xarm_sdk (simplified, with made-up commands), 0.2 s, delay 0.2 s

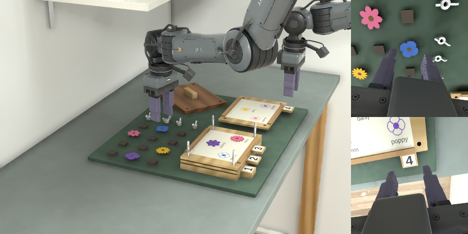R 168 -262 93, 0 0 -100, 0 -100 0, 44. L 467 4 67, 0 0 -100, -22 -97 0, 44. Base. Camera -207 1351 737, 39 -83 -41, -91 -42 -1
right.set_servo_cartesian([167.8, -261.7, 92.8, -179.9, -0.2, 0.2])
right.set_gripper_position(401)
left.set_servo_cartesian([466.8, 4.0, 67.4, -179.9, 0.0, -13.0])
left.set_gripper_position(401)
base.move(0.0, 0.0, 0.0)

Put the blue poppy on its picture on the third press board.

right.set_servo_cartesian([167.6, -261.5, 93.0, -179.9, -0.2, 0.2])
left.set_servo_cartesian([465.4, 3.8, 36.0, -179.9, 0.0, -13.0])
base.move(-0.1, -0.1, 0.0)
